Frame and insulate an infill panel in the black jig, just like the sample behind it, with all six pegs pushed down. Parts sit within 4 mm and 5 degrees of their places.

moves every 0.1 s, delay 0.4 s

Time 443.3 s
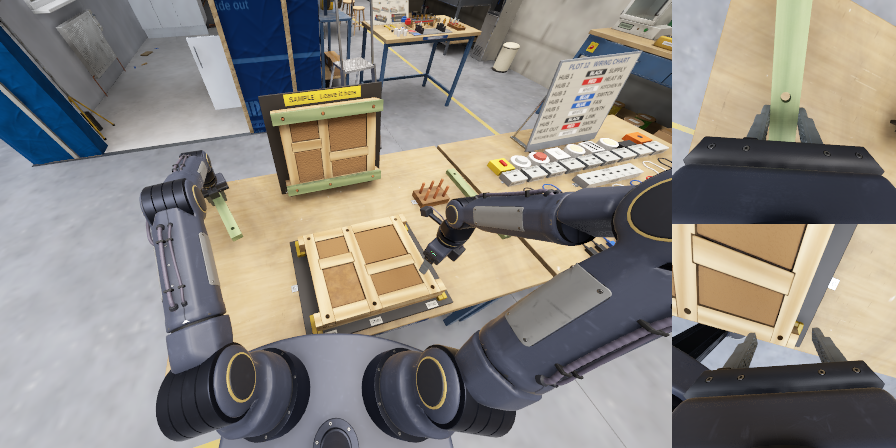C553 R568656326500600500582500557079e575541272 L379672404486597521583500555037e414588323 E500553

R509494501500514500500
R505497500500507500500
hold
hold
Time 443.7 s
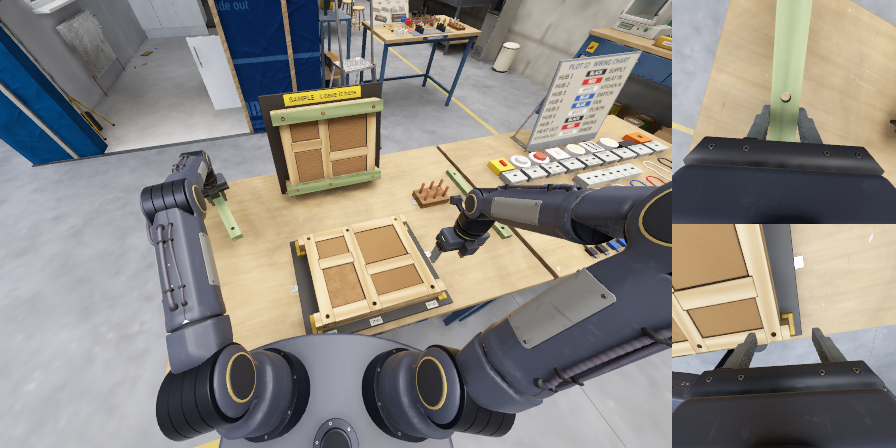C553 R578651328500600500600500507079e575540269 L379672404486597521583500555037e415588323 E500553

hold
hold
hold
L500498499
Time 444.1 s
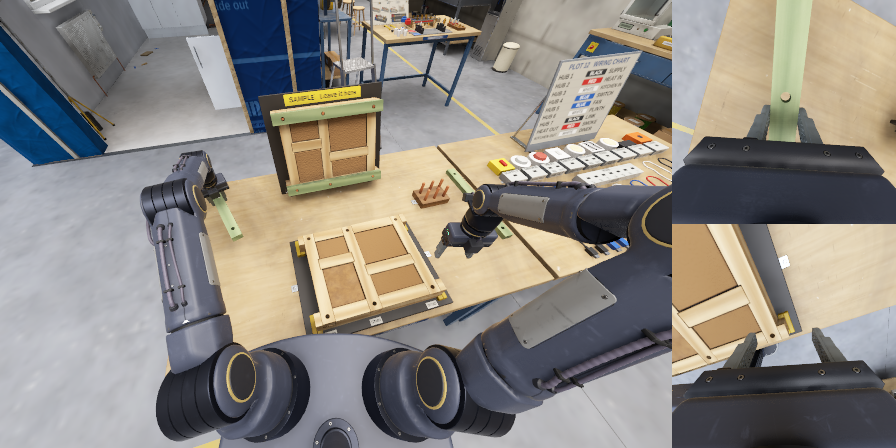C553 R580650328500600500600500499079e575540269 L379672404486597521583500555037e415588323 E500553

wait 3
B500498502
B499491507
B497481516
B495470524
B494460532
B494452538
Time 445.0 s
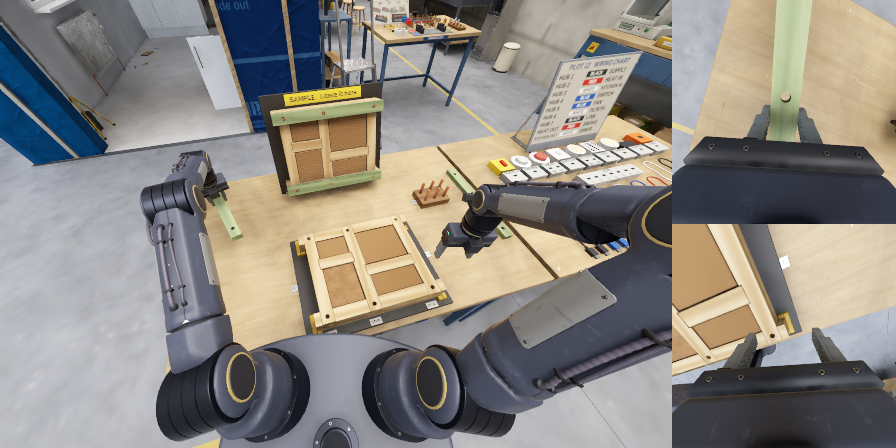C553 R580650328500600500600500499079e576540269 L379672404486597520583500555037e415588323 E500553

B493444546
B493438550
B492434553
B492431555
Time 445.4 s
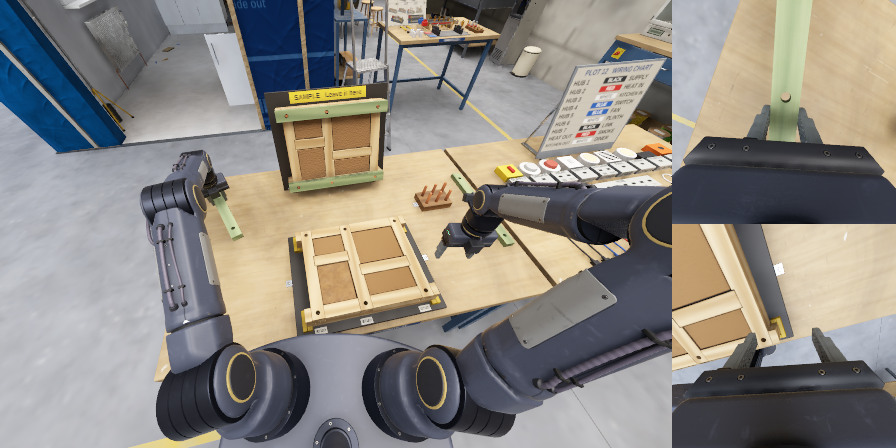C553 R580650328500600500600500499079e576540269 L380672404486597521583500555037e415588324 E500553

L501498499 B492431555
B492430557
B492433555
B492437551
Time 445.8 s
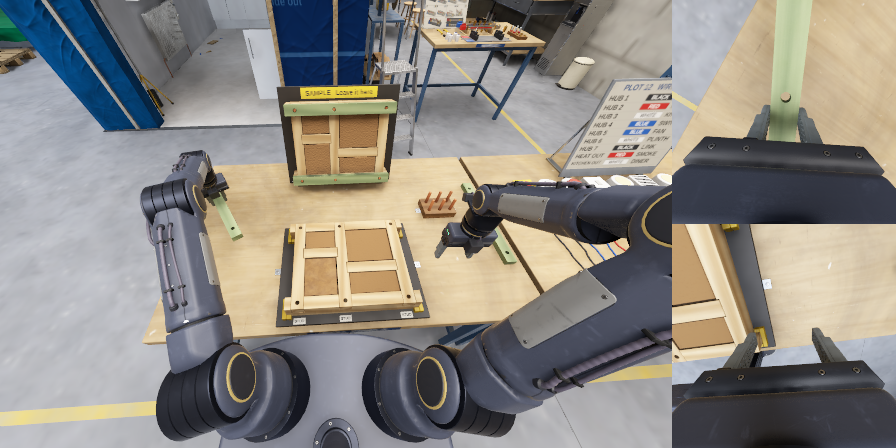C553 R580650328500600500600500499079e575540269 L379671405486597521583500555037e414588324 E500553

B493443546
B494450540
B495458534
B495466528
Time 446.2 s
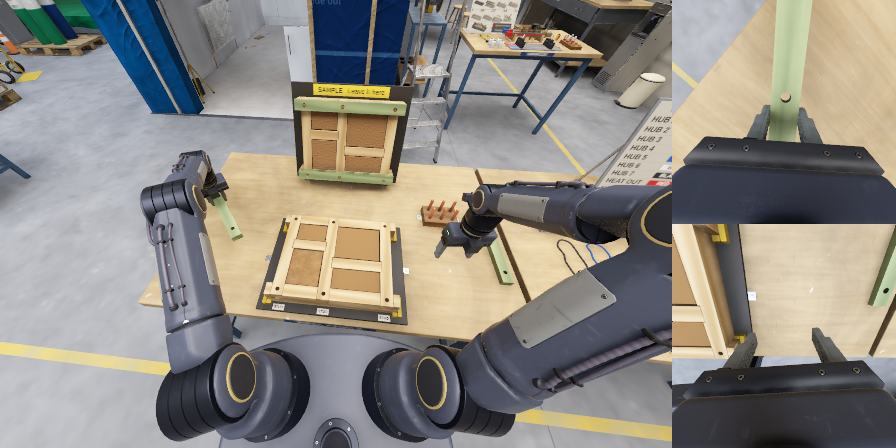C553 R580650329500600500600500499079e575540269 L379672405486597521583500555037e414588324 E500553

B496477519
B498488510
hold
hold
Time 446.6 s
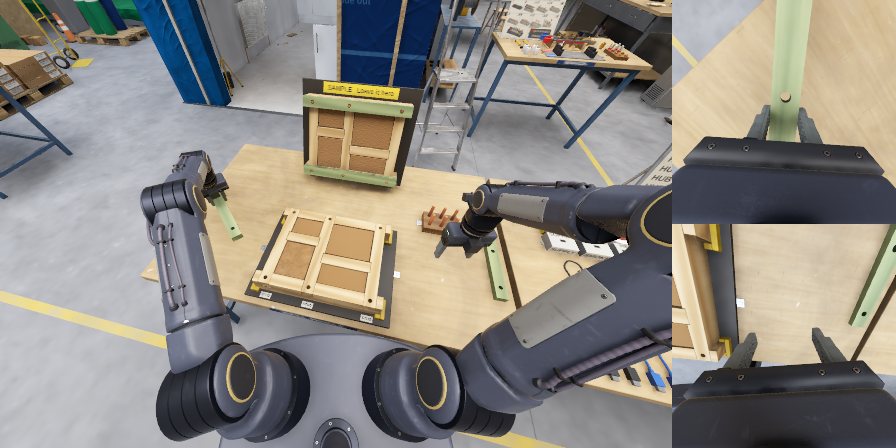C553 R580650328500600500600500499079e575540269 L379672404486597521583500555037e414588323 E500553

hold
hold
hold
hold
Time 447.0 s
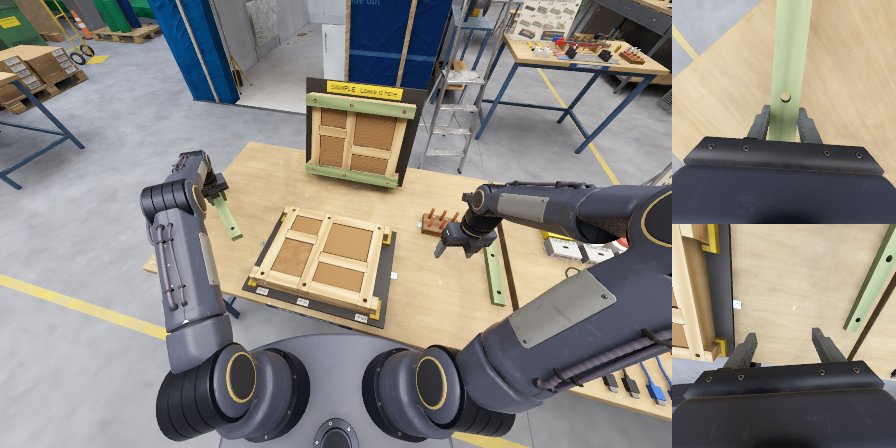C553 R580650328500600500600500499079e575540269 L379672404486597521583500555037e414588323 E500553

hold
L506498493500499500500
L514497487500497500500
L527494476500495500500
L538492466500492500500
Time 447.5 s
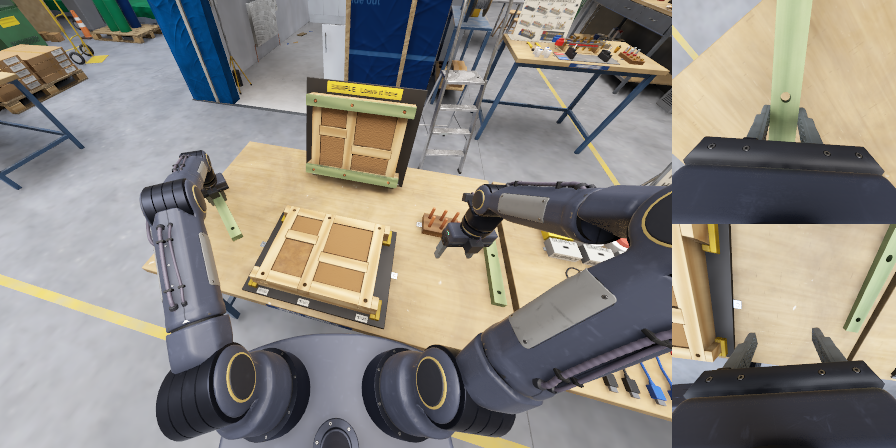C553 R580650328500600500600500499079e575540269 L379672404486597521583500555037e414588323 E500553

L546491459500490500500
L550491455499490500500
L552491453499490500500
L553491452499489500500
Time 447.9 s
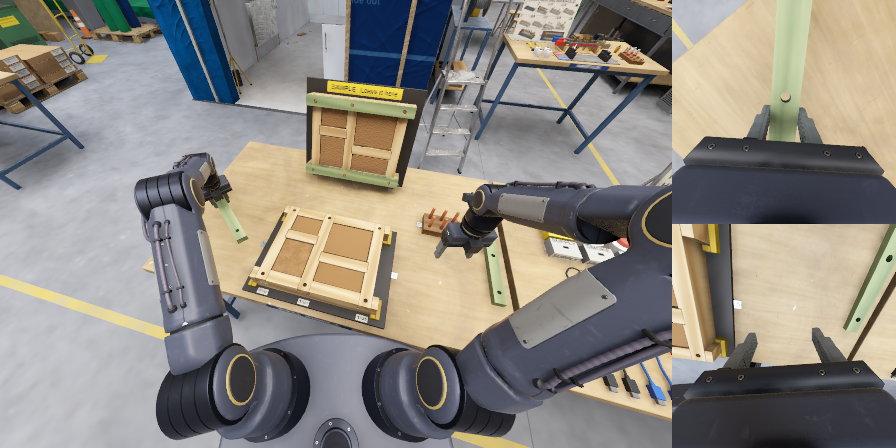C553 R580650328500600500600500499079e575540269 L385671399485597520581500559037e418579321 E500553

L552492453499489499500
L553492452499489499500
L553492452500489500500
L553492452500489500500
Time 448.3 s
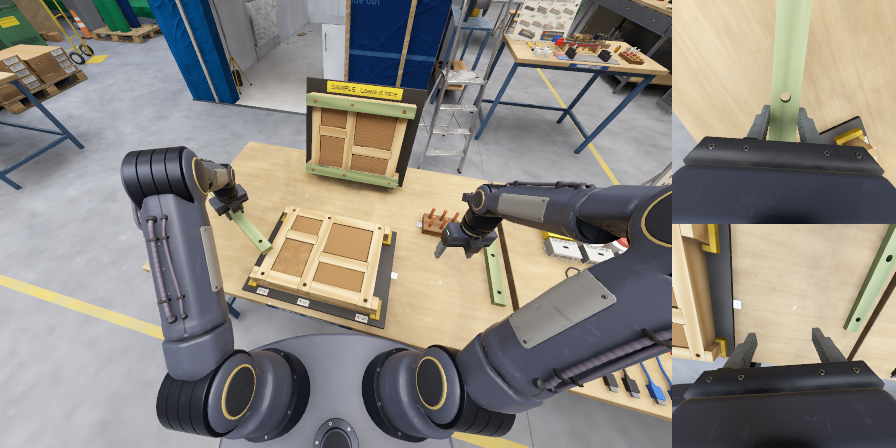C553 R580650328500600500600500499079e575540269 L405668381482597518571500570037e432561312 E500553

L552492453499490500500
L551491454499490500500
L553491453499489500500
L553492453500489500500
